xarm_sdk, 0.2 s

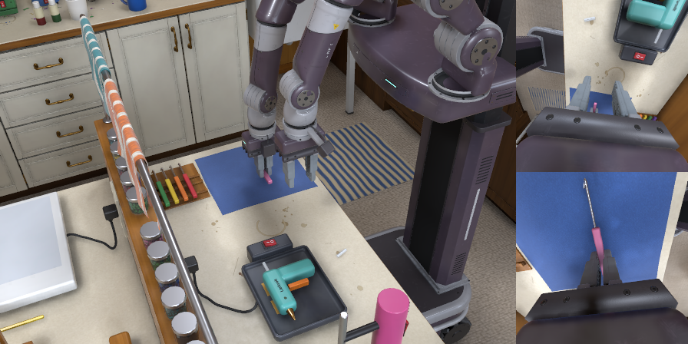R 435 -40 827, 0 0 -100, -100 -2 0, 11. L 429 173 968, -1 0 -100, 100 2 -1, 40. Base. Camera 823 1033 1780, -25 -72 -64, -93 36 -4
right.set_servo_cartesian([435.4, -40.0, 826.8, -179.8, 0.0, -88.8])
right.set_gripper_position(101)
left.set_servo_cartesian([429.3, 172.9, 968.3, -179.4, -0.1, 90.9])
left.set_gripper_position(362)
base.move(0.0, 0.0, 0.0)

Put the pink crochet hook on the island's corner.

right.set_servo_cartesian([435.4, -40.1, 823.9, -179.8, 0.0, -89.3])
right.set_gripper_position(77)
left.set_servo_cartesian([429.3, 172.8, 968.4, -179.4, -0.1, 90.9])
base.move(0.0, 0.1, 0.0)
